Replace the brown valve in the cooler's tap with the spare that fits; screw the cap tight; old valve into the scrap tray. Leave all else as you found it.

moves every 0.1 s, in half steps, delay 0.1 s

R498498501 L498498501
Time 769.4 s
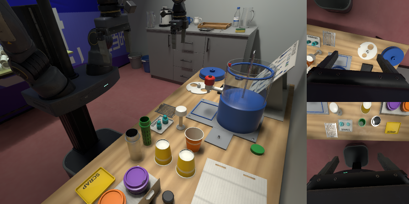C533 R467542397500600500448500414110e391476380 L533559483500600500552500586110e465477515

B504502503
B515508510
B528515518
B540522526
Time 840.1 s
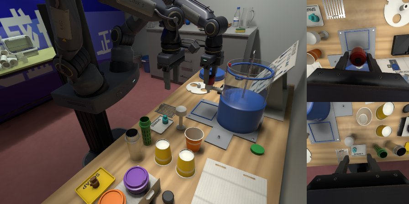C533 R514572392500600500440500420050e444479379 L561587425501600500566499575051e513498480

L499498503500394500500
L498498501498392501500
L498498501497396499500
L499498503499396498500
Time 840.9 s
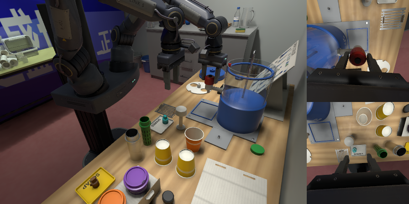C533 R514572392500600500440500420050e444479379 L561587425501600500424500565051e506495471

L496498502500392500500
L499498503498418501500
L499498503499460498500
hold
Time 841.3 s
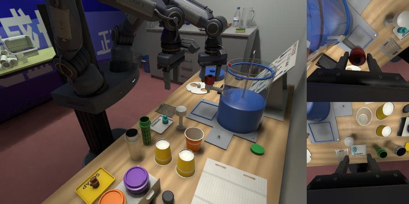C533 R514572392500600500440500420050e444479379 L561587425501600500400501496051e502495467

L498500501500500500500
L499500503500500500483
hold
hold
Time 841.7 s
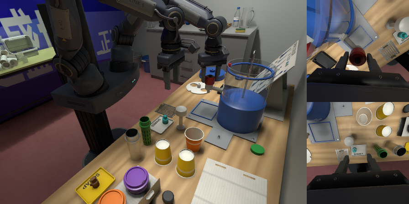C533 R514572392500600500440500420050e444479379 L561587425501600500400501492051e502495466

hold
hold
hold
L496498502500524500500
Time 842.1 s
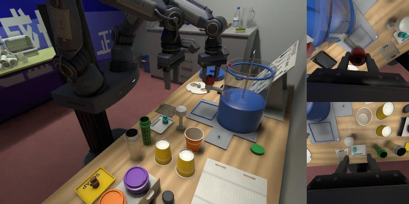C533 R514572392500600500440500420050e444479379 L561587425501600500400501492043e502495466

L496498502500568500500
L496498502501598502500
L496498502501606502500
L496498502503608501500
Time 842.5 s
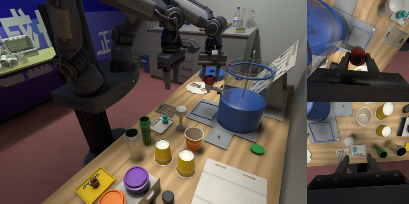C533 R514572392500600500440500420050e444479379 L561587425501600500410501543043e504495469

L496498502503606501500
L496498502503606501500
L496498502503606501500
L496498502503608501500
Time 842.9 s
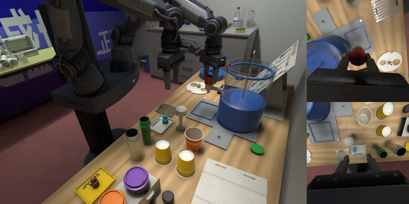C533 R514572392500600500440500420050e444479379 L561587425501600499467501595043e508495474

L496498502503608501500
L496498502504608500500
L496498502504608500500
L496498502504606498500
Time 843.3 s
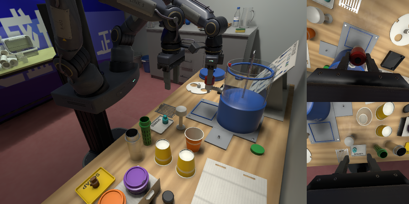C533 R514572392500600500440500420050e444479379 L561587425501600499546501589043e512497479

L496500502504606498500
L496500502504610498500e521518517
L497500504504608498500
L497500504504608498500
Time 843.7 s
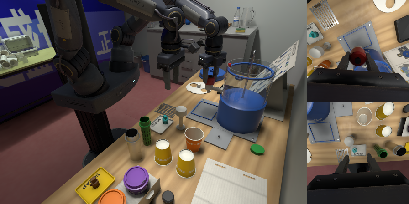C533 R514572392500600500440500420050e444479379 L561587425500600499596500528043e516499483

L497500504503606496500
L496500502503608496500
L496500502503608496500
L498500501503606496500
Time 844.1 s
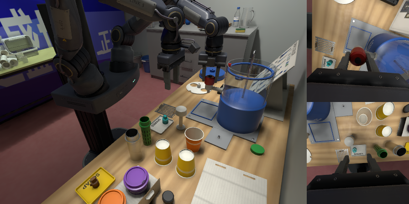C533 R514572392500600500440500420050e444479379 L561587425500600500587500451043e519502487

L498500501501608497500
L498500501501608497500
L498500501502606499500
L498500501502582499500
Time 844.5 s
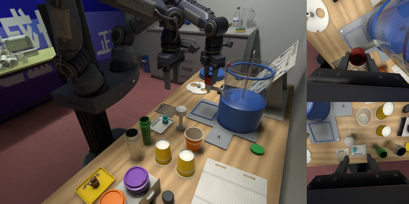C533 R514572393500600500440500420050e444479379 L561587425501600500524500403043e522505489

L498500501499540498500
hold
hold
L498500501500498500510
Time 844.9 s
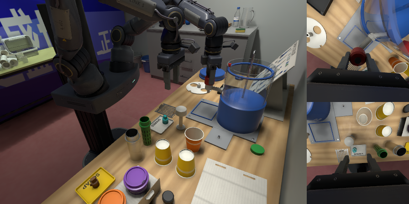C533 R514572392500600500440500420050e444479379 L561587425501600500497500400043e523506491

L498500501500498500508
hold
hold
hold
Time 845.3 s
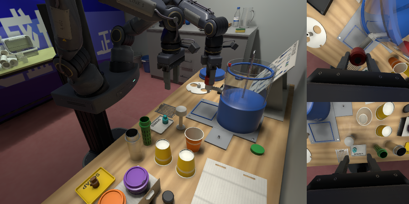C533 R514572392500600500440500420050e444479379 L561587425501600500498500400052e523506490

hold
L499498503499494498500
L499498503499458498500
L498498501500420500500
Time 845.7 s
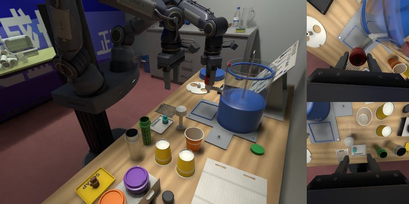C533 R514572392500600500440500420050e444479379 L561588425501600500503500400051e523506491

L498498501500402500500
L498498501500400500500e490492487
L499498503497396499500
L498498501497400499500
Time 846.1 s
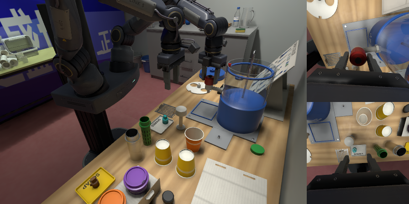C533 R514572392500600500440500420050e444479379 L561587425501600500569500428051e521503488

L498498501500400500500
L498498501500398500500
L498498501498396501500
L498498501497398499500
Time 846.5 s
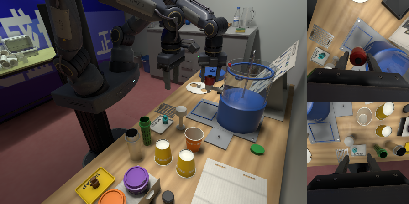C533 R514572392500600500440500420050e444479379 L561587425501600500600499497051e518501485

L499498503499402498500
L499498503500400500500
L498498501498398501500
L498500501498400501500
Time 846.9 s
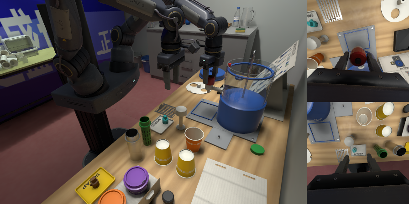C533 R514572392500600500440500420050e444479379 L561587425501600500575499566051e514498481

L498498501500398500500e489496485
L499498503499398498500
L499498503499400498500
L498498501498398501500
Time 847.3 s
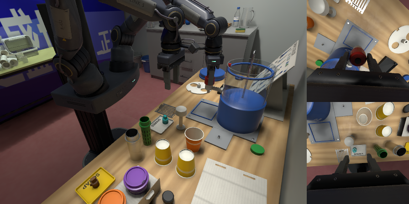C533 R514572392500600500440500420050e444479379 L561587425501600500508500600051e511497478

L498498501498400501500
L499498503499400498500
L498500501499400498500
L496500502498398501500
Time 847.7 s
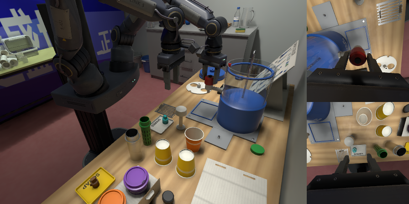C533 R514572392500600500440500420050e444479379 L561587425501600500437501578051e507496473

L498498501498398501500
L499498503499406498500
L498498501499442498500
L499498503500478500500
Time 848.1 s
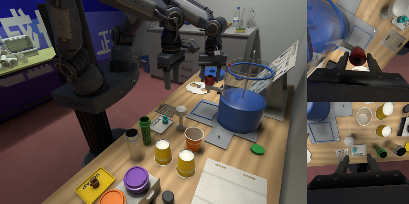C533 R514572392500600500440500420050e444479379 L561587425501600500402501518051e504495469

hold
L499500503500502500483
hold
hold
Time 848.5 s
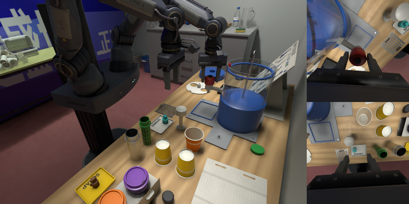C533 R514572392500600500440500420050e444479379 L561587425501600500401501515051e503495468

hold
hold
hold
L496498502500506500500
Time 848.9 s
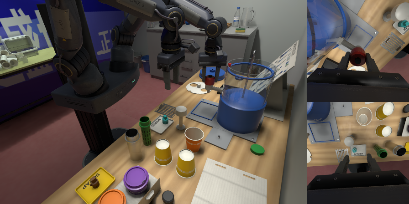C533 R514572392500600500440500420050e444479379 L561587425501600500401501515043e503495468

L496498502500542500500
L496498502500580500500
L496498502500598500500
L496498502503604501500
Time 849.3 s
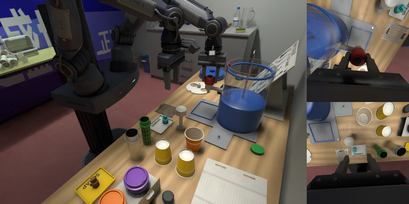C533 R514572392500600500440500420050e444479379 L561587425501600500415501552043e505495470

L496498502503602501500
L496498502503604501500
L496498502503602501500
L496498502503600501500
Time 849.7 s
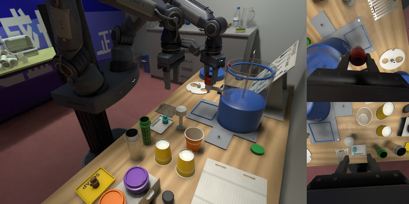C533 R514572392500600500440500420050e444479379 L561588425501600500476501597043e509496475

L496498502503602501500
L496498502503604501500
L496498502504600500500
L496498502504602498500
